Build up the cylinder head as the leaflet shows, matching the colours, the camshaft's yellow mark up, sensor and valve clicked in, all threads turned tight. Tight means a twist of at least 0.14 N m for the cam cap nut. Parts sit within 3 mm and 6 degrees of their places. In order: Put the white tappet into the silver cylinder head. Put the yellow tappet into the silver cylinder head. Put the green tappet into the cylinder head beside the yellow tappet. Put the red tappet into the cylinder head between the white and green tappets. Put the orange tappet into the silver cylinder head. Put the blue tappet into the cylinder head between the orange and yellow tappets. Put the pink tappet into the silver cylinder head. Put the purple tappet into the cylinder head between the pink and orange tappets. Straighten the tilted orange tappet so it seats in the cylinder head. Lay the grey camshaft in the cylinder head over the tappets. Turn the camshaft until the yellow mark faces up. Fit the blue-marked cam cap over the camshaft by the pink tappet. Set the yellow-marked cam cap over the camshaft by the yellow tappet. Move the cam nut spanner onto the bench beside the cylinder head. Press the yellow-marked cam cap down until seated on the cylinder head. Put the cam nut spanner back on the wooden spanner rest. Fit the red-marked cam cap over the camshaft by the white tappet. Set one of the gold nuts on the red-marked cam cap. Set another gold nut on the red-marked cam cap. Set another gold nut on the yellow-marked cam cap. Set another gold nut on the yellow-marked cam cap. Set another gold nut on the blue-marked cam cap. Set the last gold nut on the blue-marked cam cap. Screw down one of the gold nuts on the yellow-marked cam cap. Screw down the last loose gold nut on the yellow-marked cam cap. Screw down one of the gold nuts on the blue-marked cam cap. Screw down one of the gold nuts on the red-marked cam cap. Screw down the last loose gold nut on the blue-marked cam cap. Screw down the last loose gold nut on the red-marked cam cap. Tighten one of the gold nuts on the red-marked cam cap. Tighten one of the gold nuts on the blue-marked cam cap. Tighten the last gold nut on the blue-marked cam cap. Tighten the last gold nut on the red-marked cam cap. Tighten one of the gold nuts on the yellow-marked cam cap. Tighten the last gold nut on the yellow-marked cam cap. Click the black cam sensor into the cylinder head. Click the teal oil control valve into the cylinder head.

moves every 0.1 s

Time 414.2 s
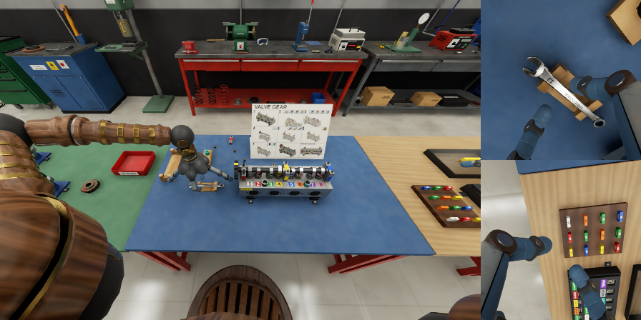C548 R716610313500600500579500561039t500471679i645500658m500529678r360500663e668536220 L453660363503600500502500600039t500529679i646500658m500470679r355500658e356561328 E510548

L497484500499500503500
L498488500500500503500
L498492499
L499496499
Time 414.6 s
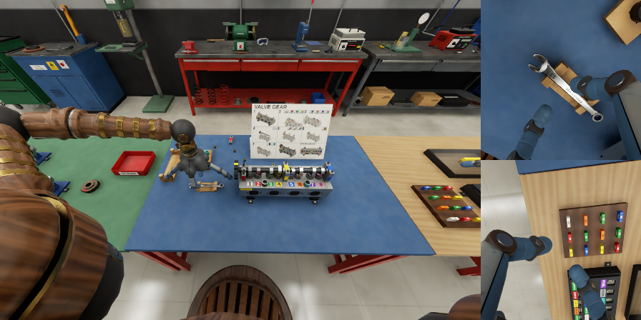C548 R716610313500600500579500561039t500471679i645500658m500529678r360500663e668536220 L452655363500600500502500600039t500529679i646500658m500470679r355500658e357556329 E510548

hold
hold
L499499506t500506500m500495500
L499498514t500511500m500489500e507497507
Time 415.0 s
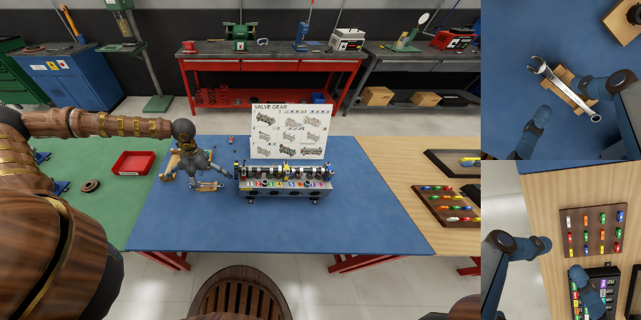C548 R716610313500600500579500561039t500471679i645500658m500529678r360500663e668536220 L452655365500600500502500600045t500533679i646500658m500468679r355500658e357556330 E510548

L499497525500500501500t500516500m500485500
L499495535500501503500t500515500m500484500
L501492546500501504500
L502489555501501505500e530491527
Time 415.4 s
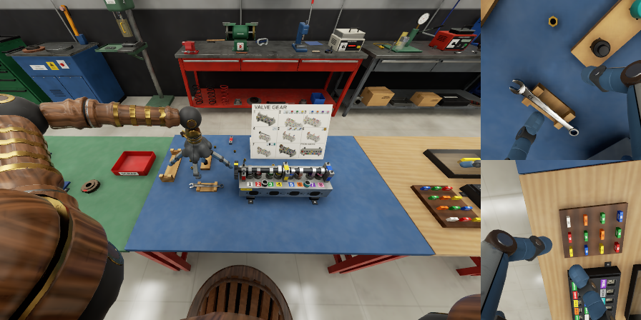C548 R716610313500600500579500561039t500471679i645500658m500529678r360500663e668536220 L452653382495600499503501600078t500549679i646500658m500451679r355500658e364555336 E510548

L503487560502502507500
L504485563502502508500
L505485563501502509500e545493532
L505486563502502509500e548495531
